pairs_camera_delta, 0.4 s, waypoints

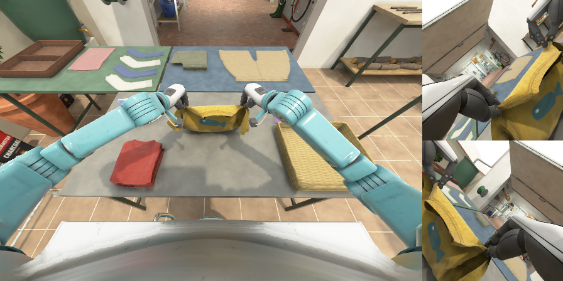R 131 -146 559, -13 16 98, -30 -95 11, 0, tips 14 41 125, 22 49 125, 5 52 126. L -105 -143 558, 13 16 98, -28 95 -12, 0, tips 16 -39 125, 22 -50 126, 4 -45 124. Base. Head 0 56. Camera 1433, 0 -56 -83

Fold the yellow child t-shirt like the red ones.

R: position x=+0 y=+92 z=+11 rotation rx=-8.1 ry=+0.4 rz=-4.6 grip=+1 thumb thumb_x=+7 thumb_y=+40 thumb_z=-22 index index_x=-4 index_y=-26 index_z=-15 middle middle_x=+0 middle_y=-14 middle_z=-8 | L: position x=+0 y=+92 z=+11 rotation rx=-8.1 ry=-0.5 rz=+4.4 thumb thumb_x=+4 thumb_y=-39 thumb_z=-22 index index_x=-5 index_y=+29 index_z=-16 middle middle_x=+1 middle_y=+11 middle_z=-6 | head pan=+0.1 tilt=-0.1
